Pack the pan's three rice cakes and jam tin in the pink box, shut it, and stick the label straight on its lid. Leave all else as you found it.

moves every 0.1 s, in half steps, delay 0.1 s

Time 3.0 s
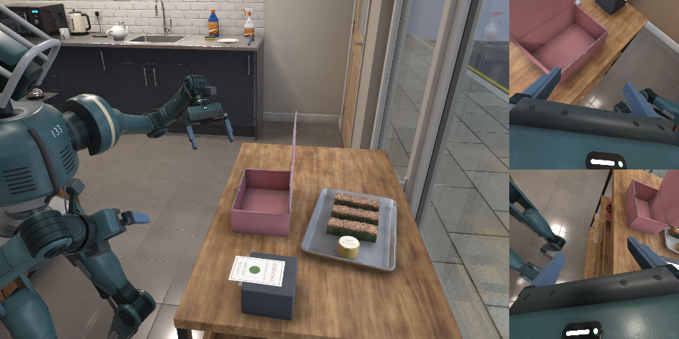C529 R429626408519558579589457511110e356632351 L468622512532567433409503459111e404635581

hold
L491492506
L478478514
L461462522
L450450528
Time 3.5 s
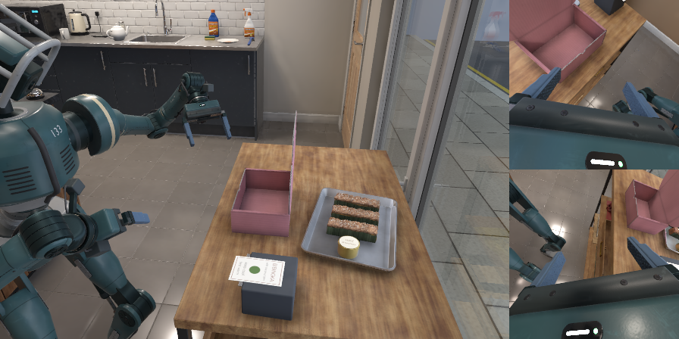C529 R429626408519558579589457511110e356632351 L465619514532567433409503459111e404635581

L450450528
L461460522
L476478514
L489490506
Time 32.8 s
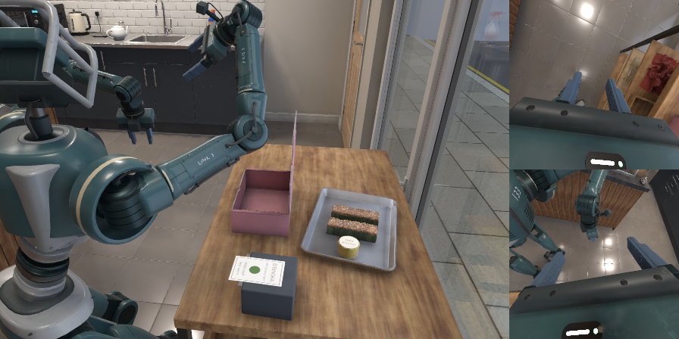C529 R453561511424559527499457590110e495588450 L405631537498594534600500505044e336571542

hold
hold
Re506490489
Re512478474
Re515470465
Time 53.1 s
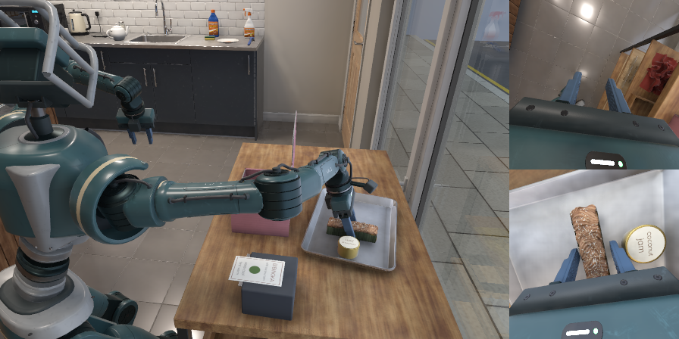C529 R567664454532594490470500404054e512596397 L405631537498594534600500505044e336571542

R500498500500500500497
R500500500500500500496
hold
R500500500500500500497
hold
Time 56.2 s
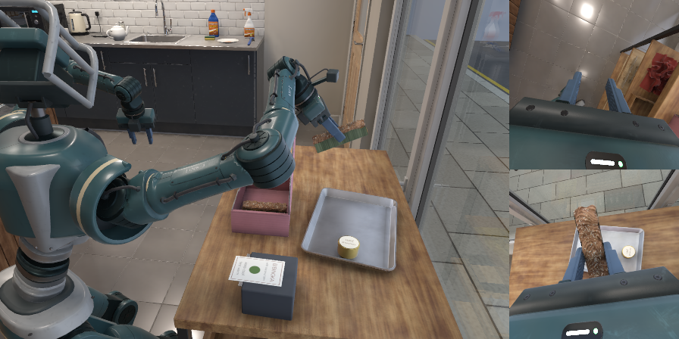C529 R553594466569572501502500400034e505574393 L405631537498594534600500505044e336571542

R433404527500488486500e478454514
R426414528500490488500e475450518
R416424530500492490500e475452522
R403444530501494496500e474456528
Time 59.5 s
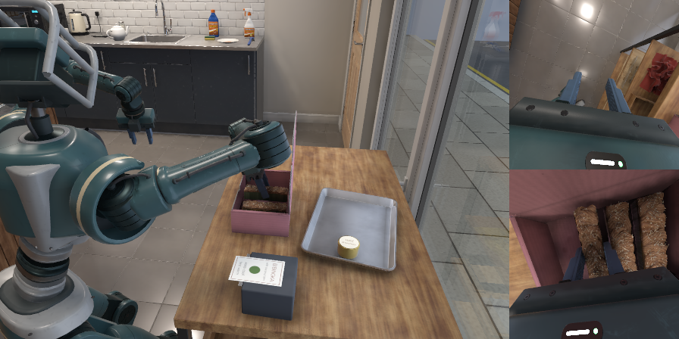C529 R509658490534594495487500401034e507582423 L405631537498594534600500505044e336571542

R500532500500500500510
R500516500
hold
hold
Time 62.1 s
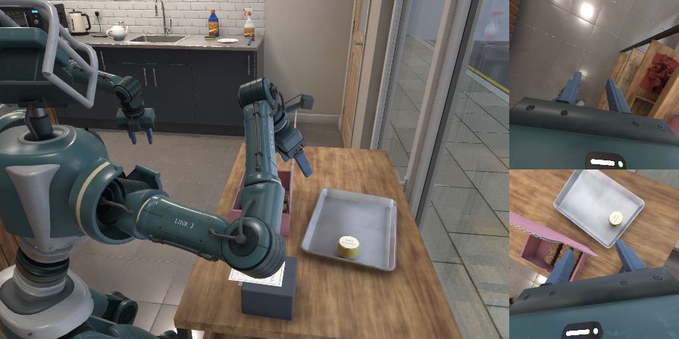C529 R527606439543586527552501415074e500601362 L405631537498594534600500505044e336571542

R577578475493500507500
R568586485493504509500
R562592494493506509500
R557596499493508509500
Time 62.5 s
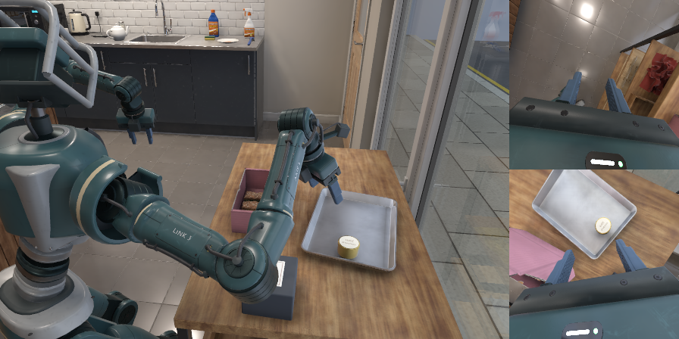C529 R543621433537590524554501416074e498608359 L405631537498594534600500505044e336571542

R549594504493510509500
R540588508493510509500
R528570510495508507500
R517550507497506505500
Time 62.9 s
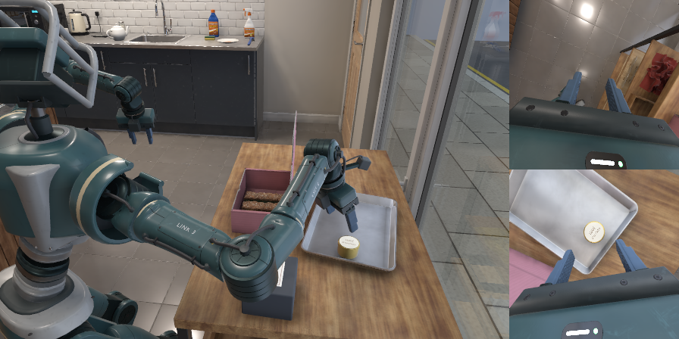C529 R554640433532593518548500412074e499606360 L405631537498594534600500505044e336571542

R507524505
R502508502500502500500
hold
hold
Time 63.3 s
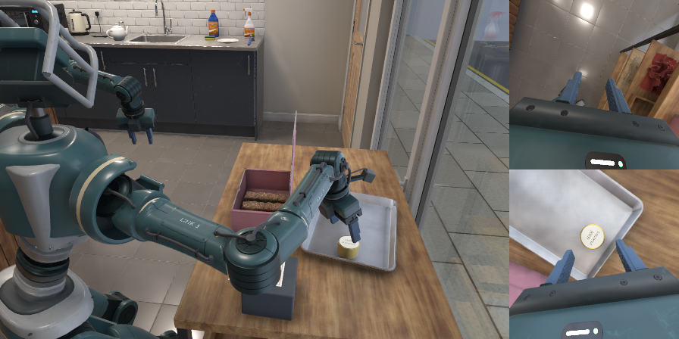C529 R556647434530594515546500411074e500605362 L405631537498594534600500505044e336571542

R503514504
R507532507
R512548510
R516556512
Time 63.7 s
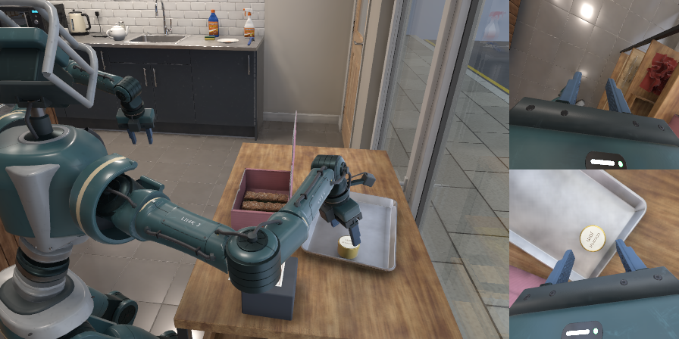C529 R557652435530594515545500411074e500605363 L405631537498594534600500505044e336571542

R518554511
R516550510
R513540506
R509530505
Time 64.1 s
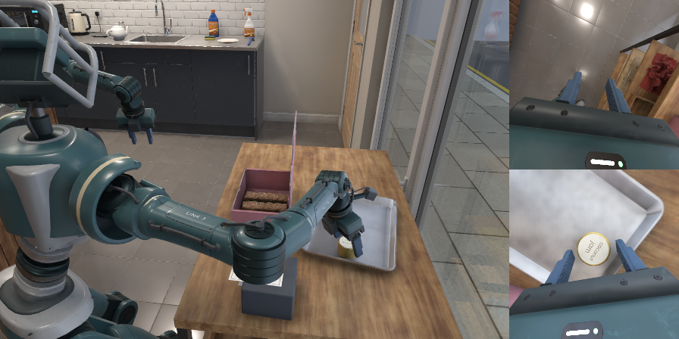C529 R560663437530594515545500411074e502603366 L405631537498594534600500505044e336571542

R505514503
hold
R500500500
R500500500500500500476
hold
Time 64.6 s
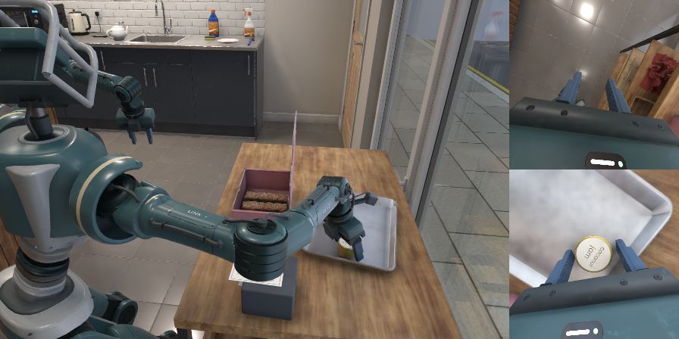C529 R561665437530594515545500411074e503603367 L405631537498594534600500505044e336571542

hold
hold
hold
hold
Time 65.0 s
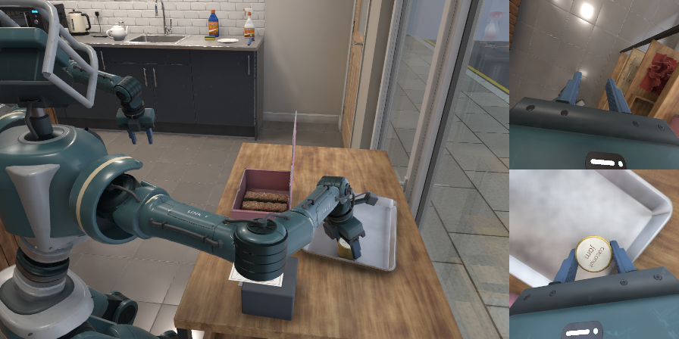C529 R561665437530594515545500411054e503603367 L405631537498594534600500505044e336571542

R500500500500500500493
R500500500500500500504
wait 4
R500476500
R498452498
R482434489500496500500
R464432475500492500500
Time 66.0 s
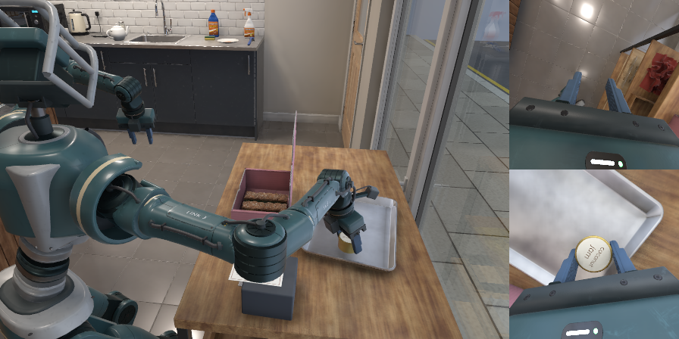C529 R561659437530594515546500411054e503603367 L405631537498594534600500505044e336571542

R439440461500486500500
R419454452500482500500
R407462450498478502500
R402462457498476502500
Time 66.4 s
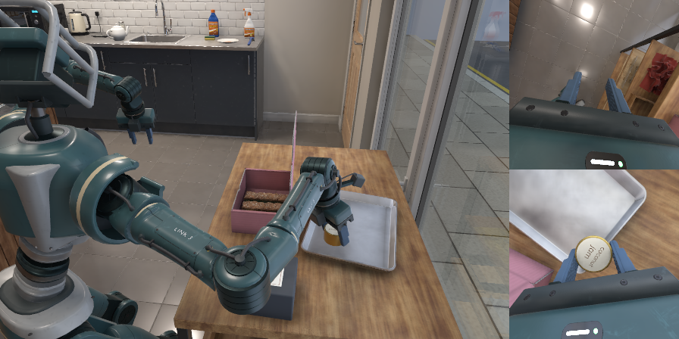C529 R547647429529594519555500416054e496609356 L405631537498594534600500505044e336571542

R398460468498476502500
R397456478498476502500
R398452496498476502500e484522488
R400452518500476502500e503508504
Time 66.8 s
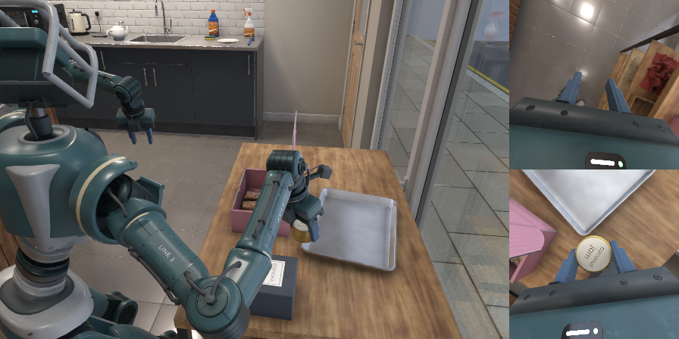C529 R526639423525594523568500427054e487617348 L405631537498594534600500505044e336571542

R410454547500478502500e528484524
R424458571500480502500
R442466592500484502500
R456478604500490502500
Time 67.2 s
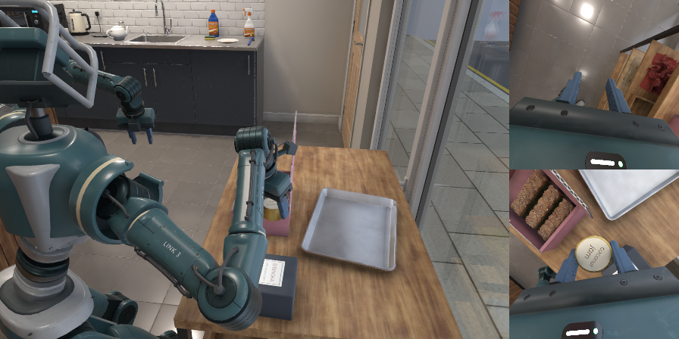C529 R509629433521594526578500438054e491615352 L405631537498594534600500505044e336571542

R471488612500494500500
R482496616500496500500
R490504615
R494510616502498500500
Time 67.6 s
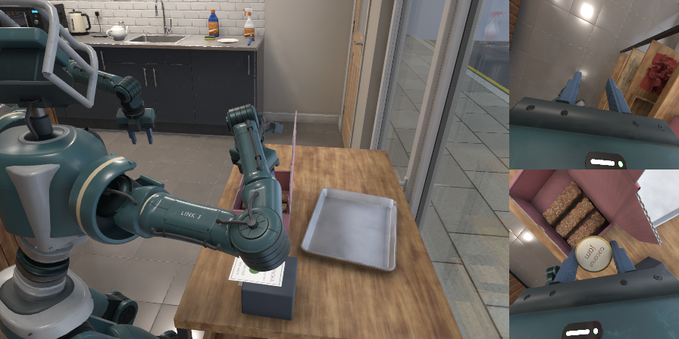C529 R504628456520595526581499441054e503598368 L405631537498594534600500505044e336571542

R500516615e524446601
R502520615504500499500
R504522613504502499500
R506528612
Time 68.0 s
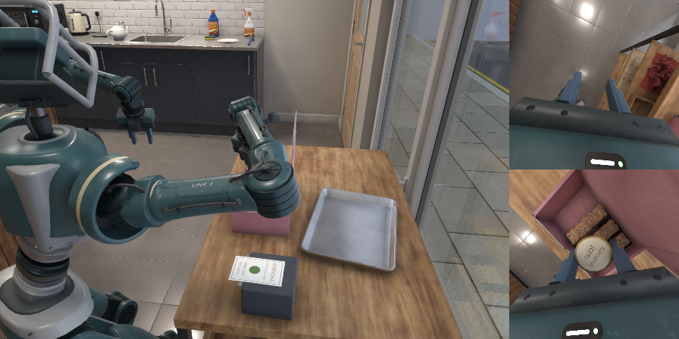C529 R504631479520594527581500441054e509587389 L405631537498594534600500505044e336571542

R507530608502502500500
R508530600e495490596
R504526578502502500500e492492574
R503518554
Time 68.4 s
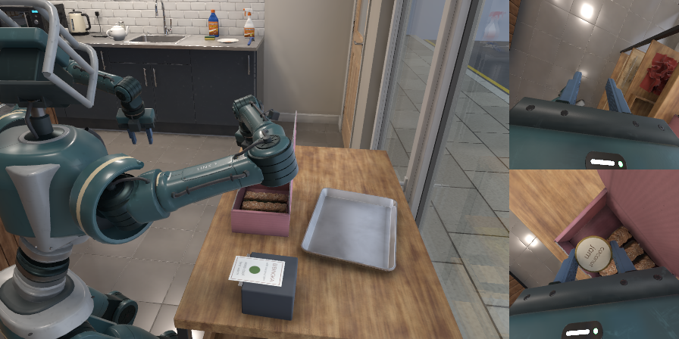C529 R505637500520594527580500440054e509584410 L405631537498594534600500505044e336571542

R503508530
hold
hold
hold
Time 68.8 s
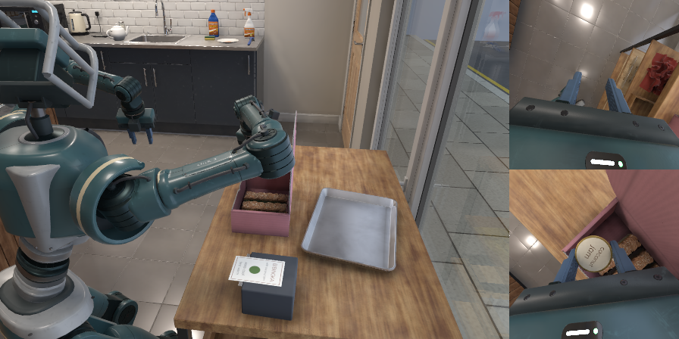C529 R506639505520594527580500440054e508584417 L405631537498594534600500505044e336571542

R512514498
R524530498500502500500
R524548498
R516558499
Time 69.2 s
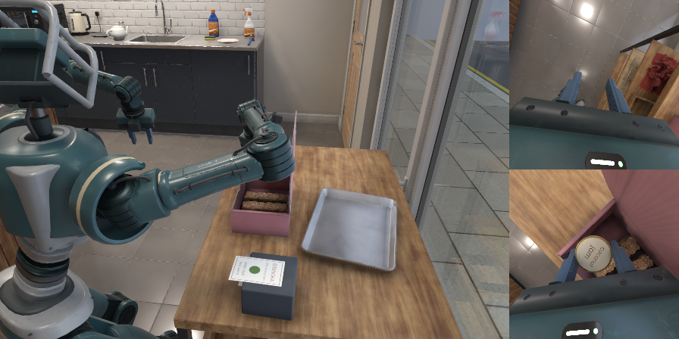C529 R509643505520594527580500439054e509585416 L405631537498594534600500505044e336571542

R506564501
R502564500
R500558500
R500550500e501514508
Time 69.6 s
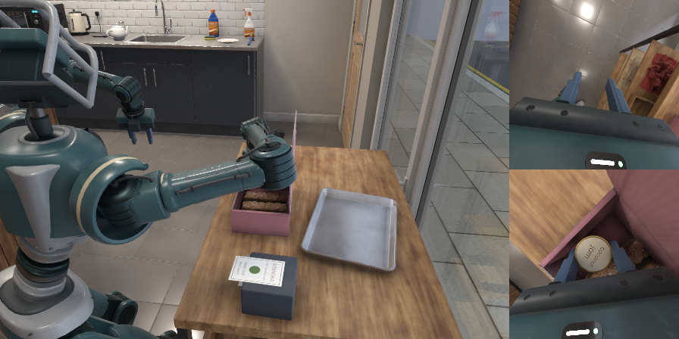C529 R510656505520594527579500439054e510591417 L405631537498594534600500505044e336571542

R498540500
R500530500500500498510
R500516500500500500507
R500504500
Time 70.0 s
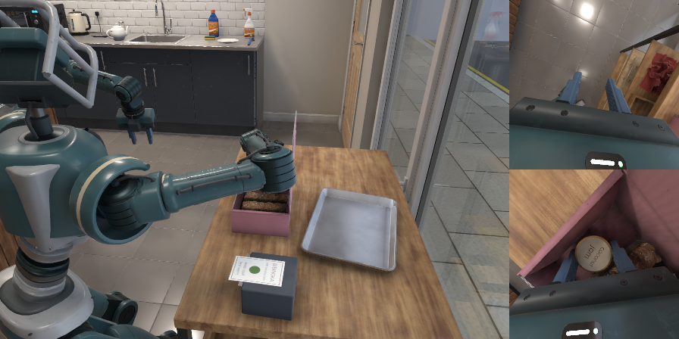C529 R510664505521594527579500439059e511594418 L405631537498594534600500505044e336571542

hold
R500500500
hold
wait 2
R500480500
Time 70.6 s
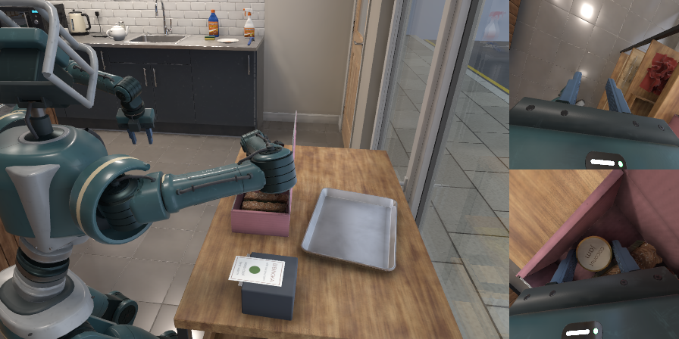C529 R510664505520594527579500439061e511594418 L405631537498594534600500505044e336571542

R500460500
R500438498
R497426496
R492416491e495464485
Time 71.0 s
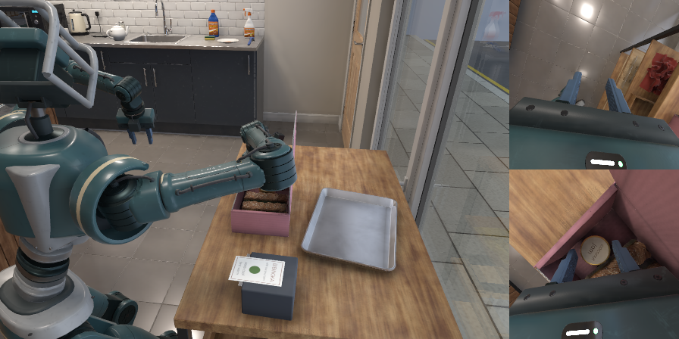C529 R510655505521594527579500439061e510592417 L405631537498594534600500505044e336571542

R485414480e494460477
R477416469
R471420460
R469422460
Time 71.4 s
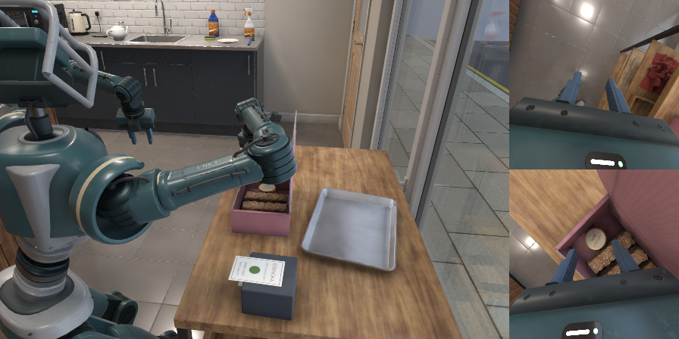C529 R506637500521594527579500439061e509584412 L405631537498594534600500505044e336571542

R472428464
R480444475
R487462482
R494480491
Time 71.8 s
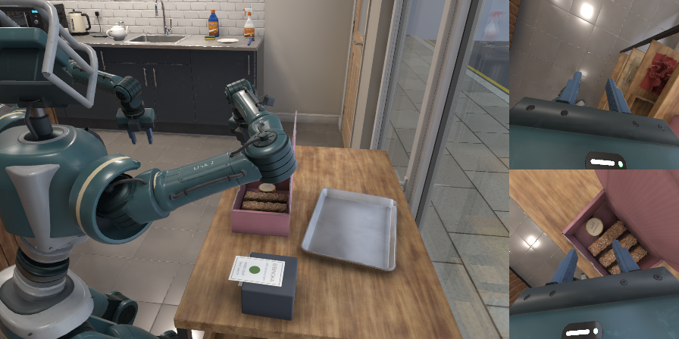C529 R501624494521594527579500439061e508580407 L405631537498594534600500505044e336571542

hold
hold
hold
hold
B500502496
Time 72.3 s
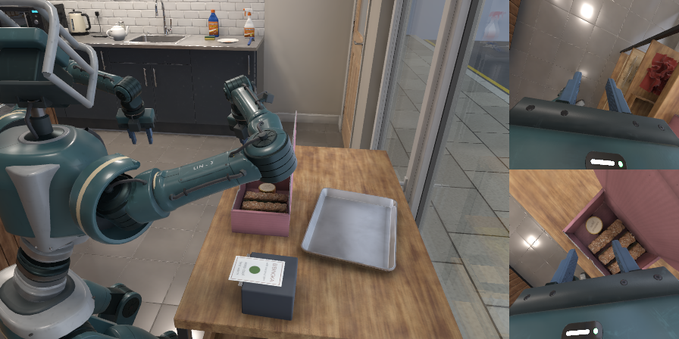C529 R501622493521594527579500439061e508579406 L405631537498594534600500505044e336571542

B501506489
B502510479
B503514471
B504518463
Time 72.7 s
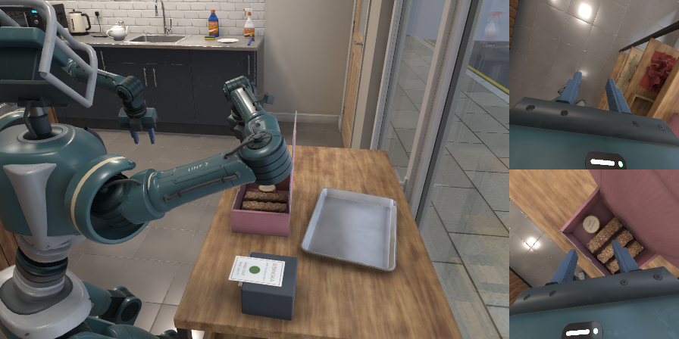C529 R502622490522594526577500436061e506579404 L407631538499594534600500501044e338571545

B506522456
B507526449
B507529442
B507531436
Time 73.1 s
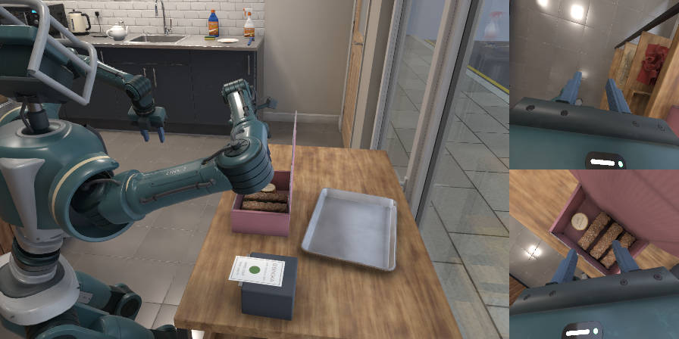C529 R503622481525594523568500426061e496579396 L416631541504594534599500488044e347571556

B508533432
B510535428
B510538424
B510538422
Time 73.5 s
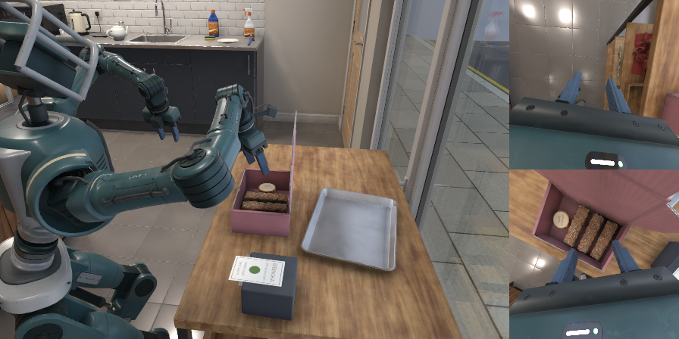C529 R502622467529594518551500414061e479579385 L429631543511594533595500468044e364571572

B510539420
R500500500 B511539420
B511539419
B511538422
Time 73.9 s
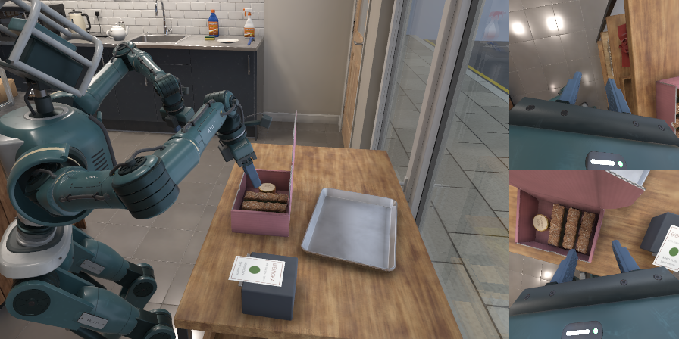C529 R498622452533594510530500405061e457579377 L444631543518594529585500447044e387571586

B510537424
B509536427
B509534430
B508532435
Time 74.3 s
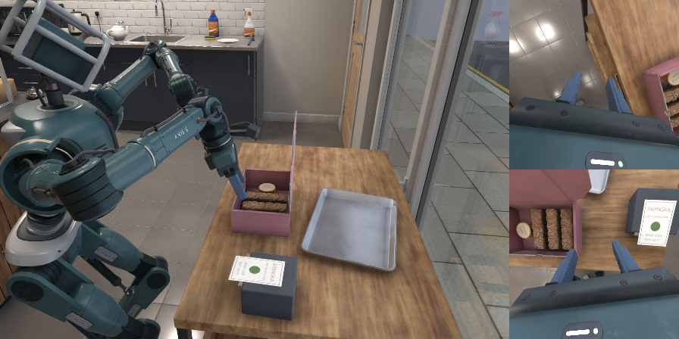C529 R491622439534594503509500400061e434579375 L458631540524594525571500430044e413571594

B507529441
B506526448
B506522455
B505519462
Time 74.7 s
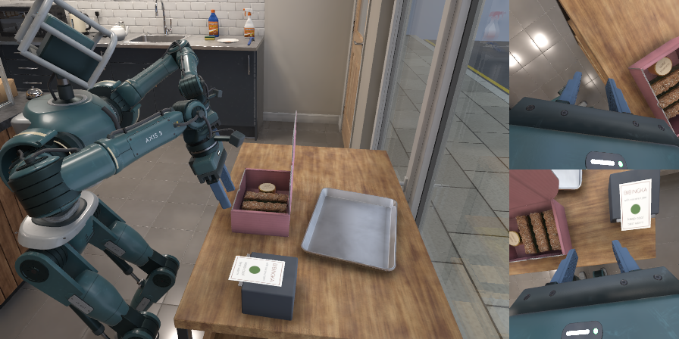C529 R484622431534594497492500400061e416579377 L468631535528594520559500419044e433571596

B503515469
B502510478
B501506487
hold
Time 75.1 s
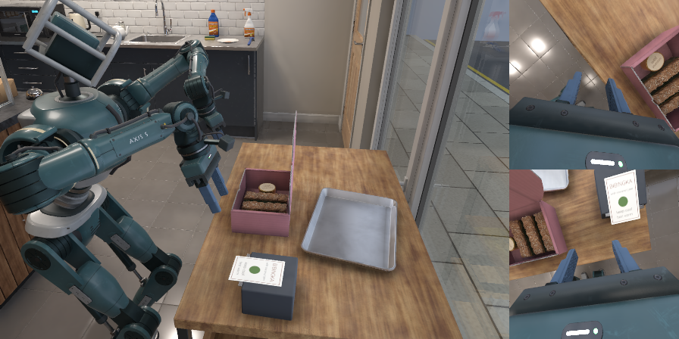C529 R480622427534594494484500401061e407579379 L473631532529594518552500415044e444571595

hold
hold
hold
hold
R509498507499496496514 L516492501502508498532
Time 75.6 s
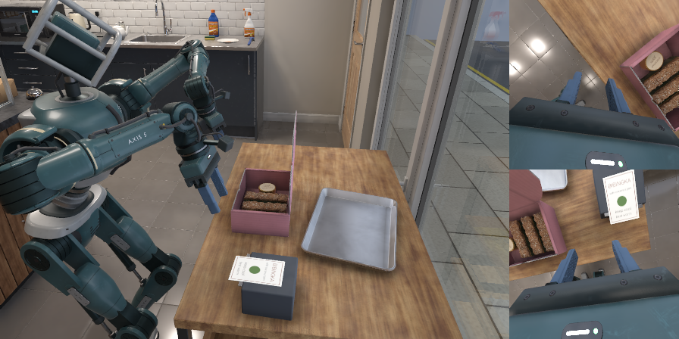C529 R480622427534594494484500401061e406579379 L473631532529594518552500414044e445571595

R518494513499492492500 L537484502503516495500
R526492520498490490500 L557474503505526491500
R530490522498488488500 L569470503504532489500
R534488525498486486500 L575468500504536487500
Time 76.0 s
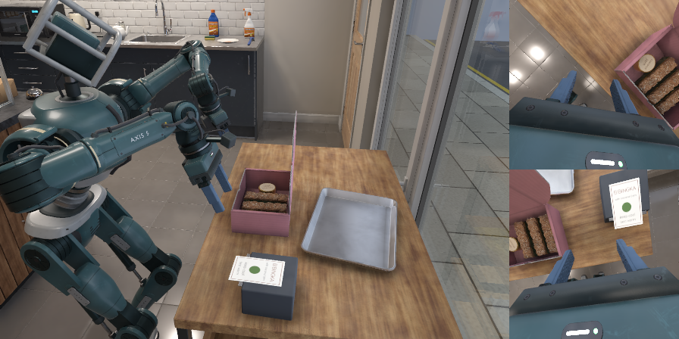C529 R483621429538592495488500401075e408579380 L479628532534593516542500409066e445571596

R539486528499484484500 L575468498504538485500e494502511
R541486528499484484500 L569470499503538483500
R541484526501484482500 L564472498503536483500
R540486524501484482500 L560478496501536484500
